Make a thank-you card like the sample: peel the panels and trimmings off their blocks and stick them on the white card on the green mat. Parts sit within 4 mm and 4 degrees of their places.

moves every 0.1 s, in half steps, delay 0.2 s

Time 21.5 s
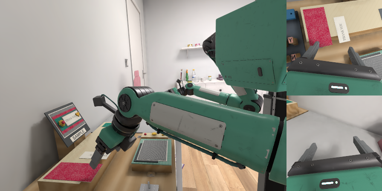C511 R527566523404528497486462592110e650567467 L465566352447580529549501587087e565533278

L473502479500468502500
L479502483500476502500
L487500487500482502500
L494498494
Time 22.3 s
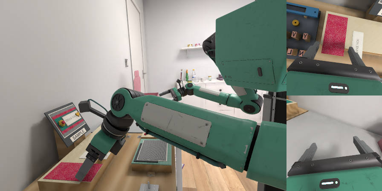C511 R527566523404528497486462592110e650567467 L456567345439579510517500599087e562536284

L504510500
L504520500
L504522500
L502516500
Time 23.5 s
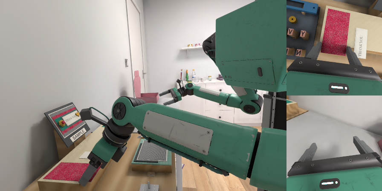C511 R527566523404528497486462592110e650567467 L456572345439579510517500599073e564538284

hold
L504486502500502500500
L510474506500508500500
L519472513500518500500
L527480519500526500500
L531488521500532500500
L535490526500536500500
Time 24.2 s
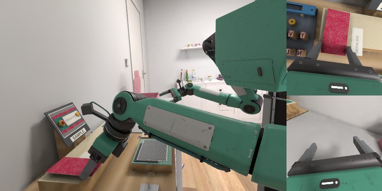C511 R527566523404528497486462592110e650567467 L458569346440579514524500597073e564536282

L537492526498536498500
L537494526498538498500
L537496528500538500500
L537496526500538500500
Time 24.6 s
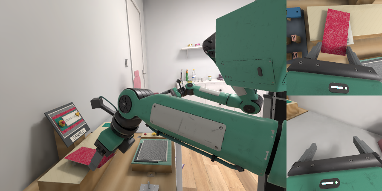C511 R527566523404528497486462592110e650567467 L465567352446579528547501588073e566534278

L539498526500536498500
L539500526500536498500
L539502526498538500500
L539500524498538500500
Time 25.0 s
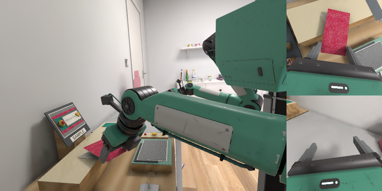C511 R528566523404528497486462592110e650567467 L472566357456580541569501572073e567531275

L539502524500538498500
L539504524500536498500
L539506524498536498500
L539508524498538500500
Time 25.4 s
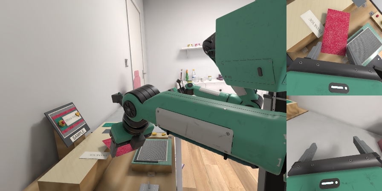C511 R527566523404528497486462592110e650567467 L480567363469581550586501551073e567530274

L539512524500538500500
L541518524500536498500
L541520522498536498500
L539520522498538498500
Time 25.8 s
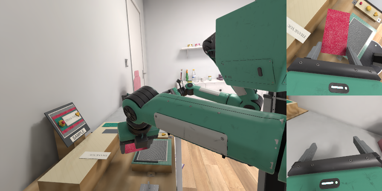C511 R527566523404528497486462592110e650567467 L489570368486581557598501522073e566531276

L537518520500536500500
L535518518500532500500
L529520515498526500500
L522520511498520500500
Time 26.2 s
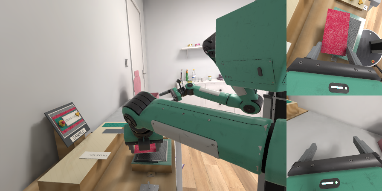C511 R527566523404528497486462592110e650567467 L496574372500582557600501499073e564532278

L512518507500512500500
L506518502
L504512500
hold
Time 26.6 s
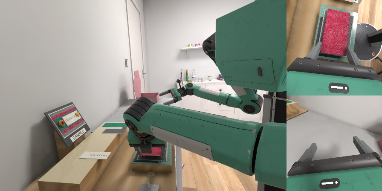C511 R527566523404528497486462592110e650567467 L500579375509582556599500483073e563533281

hold
hold
L502498500500500500508
hold
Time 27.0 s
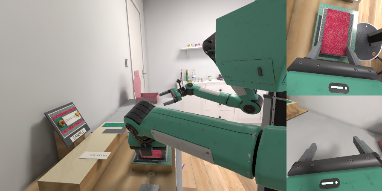C511 R527566523404528497486462592110e650567467 L501580375509582556599500483073e563534281

hold
hold
L504492502
L512484509
L527482521
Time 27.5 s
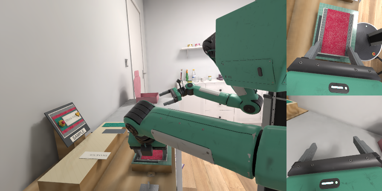C511 R527566523404528497486462592110e650567467 L501580375509582556599500483081e563534281

L548490540
L558498549
L554504546
L539508534
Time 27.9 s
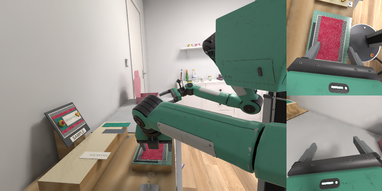C511 R527566523404528497486462592110e650567467 L508578381509582556599500483081e564534281

L519512519
L506512506
hold
hold
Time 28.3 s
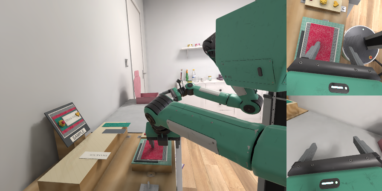C511 R527566523404528497486462592110e650567467 L514580387509582556599500483081e565537282

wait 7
L502502498
hold
hold
hold
hold
hold
L498488502498496498500
L494474508498492498497
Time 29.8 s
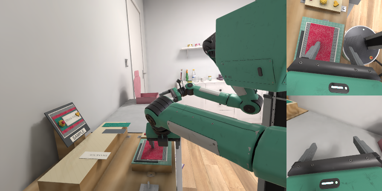C511 R528566523404528497486462592110e650567467 L514580387509582556599501483081e565537282

L485468519500484500500
L477472527500474500500
L470476535500468500500
L466478539502464502495
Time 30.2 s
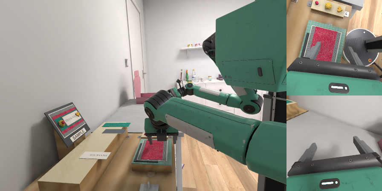C511 R527566523404528497486462592110e650567467 L511576390504582557600500492078e563536283

L464480540502462502500
L466480541500462500497
L464480538500462500500
L464480538500462502497
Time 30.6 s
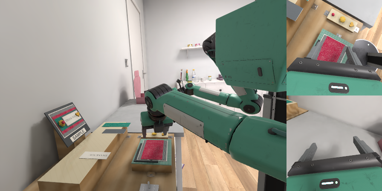C511 R527566523404528497486462592110e650567467 L504572398489582556598500518070e560538288

L464480538500462502500
L464480538500462502500
L464482538502462502500
L466486539502462502497
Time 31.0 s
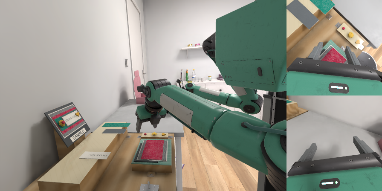C511 R527566524404528497486462592110e650567467 L496568406474582551589500545068e555540297

L466492537500462502500
L466494537500462502500
L466496537500462502500
L468498535500462500500
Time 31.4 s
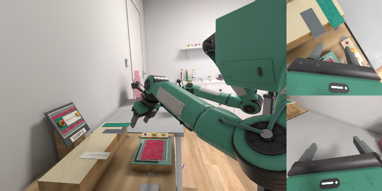C511 R527566524404528497486462592110e650567467 L488565414460581542574501568065e551542309

L468502535502462500500
L468504535502462502500
L468504535500462502500e475484561
L469502533500462502500e462462554
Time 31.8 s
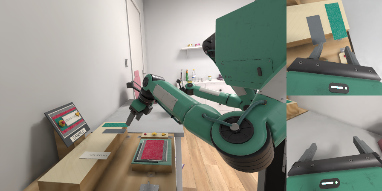C511 R527566524404528497486462592110e650567467 L479566423449581529549500587065e547545326

L471500531500464502500e462456548
L475502527500468502500e470460549
L481500519500476502500e480470539
L489498512502484500500e487478525
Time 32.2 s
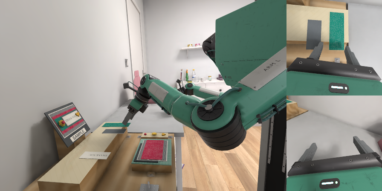C511 R527566524404528497486462592110e650567467 L473567429443580516527500596065e541538335

L498498506502492500500
L500498500
hold
hold
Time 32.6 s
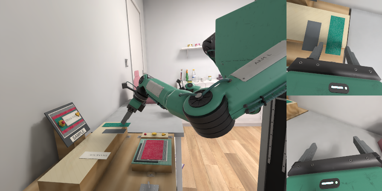C511 R527566524404528497486462592110e650567467 L471567432441580510517500599065e538534341

L502512498e494492498
L502524498e488482493
L502526498e488480495
L502518498e492486498
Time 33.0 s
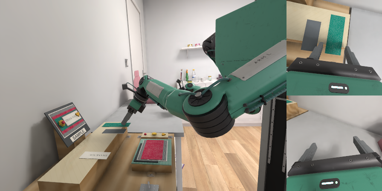C511 R527566524404528497486463592110e650567467 L471570432441580510517500599065e537532340

L502510498
hold
hold
L502496498500500500484
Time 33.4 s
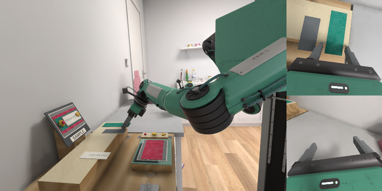C511 R527566524404528497486463592110e650567467 L471573432441580510517500599065e536530340

hold
L502498498
hold
hold
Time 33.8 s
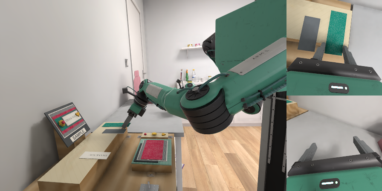C511 R527566524404528497486463592110e650567467 L471573432441580510517500599052e536530340

hold
hold
hold
L502498496
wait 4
L502482498e488478497
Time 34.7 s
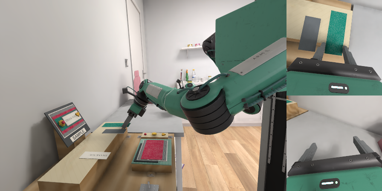C511 R527566524404528497486462592110e650567467 L471573432441580510517500599052e536530339

L504468496500502500500e478458491
L507456488500508500500e479458477
L513456481500516498500
L517464469500524498500
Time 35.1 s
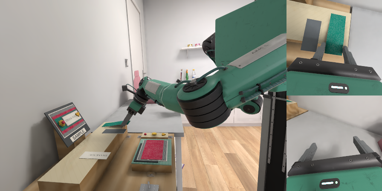C511 R527566524404528497486463592110e650567467 L471569431441580511518500598052e534526338

L520478459500532500500
L522486453500536500500
R502498498 L524490453500538500500
L526494453500538500500
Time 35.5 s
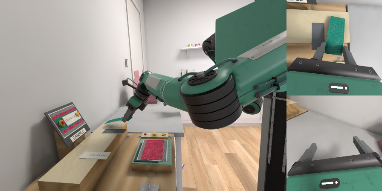C511 R527566524404528497486462592110e651567467 L474562424444580522537500593052e533522326

L526498453500538500500
L526498453500540500500
L526500453500540498500e525492431
L526500451502538498500e529496435
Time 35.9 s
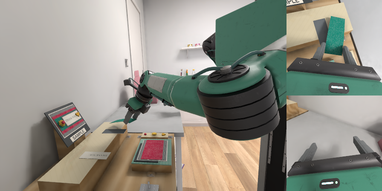C511 R527566524404528497486463592110e651567467 L480562415453580536561501579052e536519310

L528500453502538500500
L526500451500538500500
L528502451500538500500
L528506451500538500500
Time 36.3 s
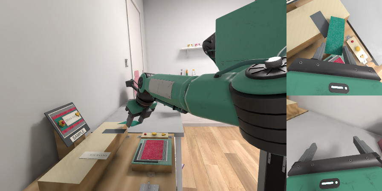C511 R527566523404528497486462592110e650567467 L485562405465580548581500559052e542517295

L528508451500538500500
L526512451500540498500
L526518449500540498500
L528520451500538500500
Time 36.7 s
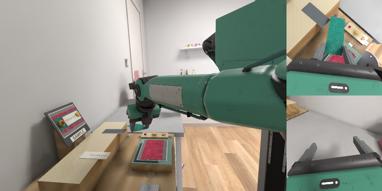C511 R528566523404528497486462592110e650567467 L491564393482580557595500530052e549514283

L530522451500538500500
L528524449500538500500
L526524451500538500500
L524528457500532500500
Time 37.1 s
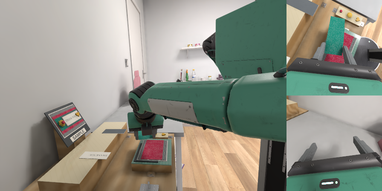C511 R527566523404528497486462592110e650567467 L496568384496580559600500506052e553514278

L520530467500526500500
L511528480500516500500
L504526492
L504524500
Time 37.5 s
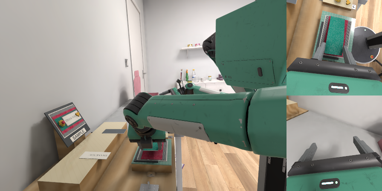C511 R528566523404528497486462592110e650567467 L501574375509580559599500485052e557517275

L502518500
L502510500
hold
hold
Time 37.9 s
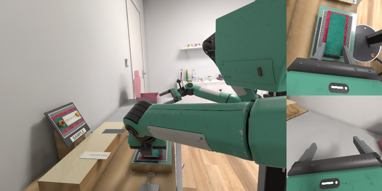C511 R527566523404528497486462592110e650567467 L501579375510580559599500484052e558519276

hold
hold
hold
L502498502
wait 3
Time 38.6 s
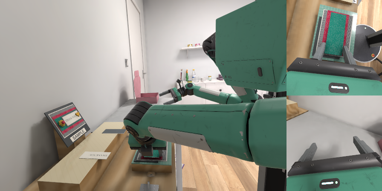C511 R527566523404528497486462592110e650567467 L501580375510580559599500484052e558520276

L500498500500500500510
L500498500500500500508
hold
hold
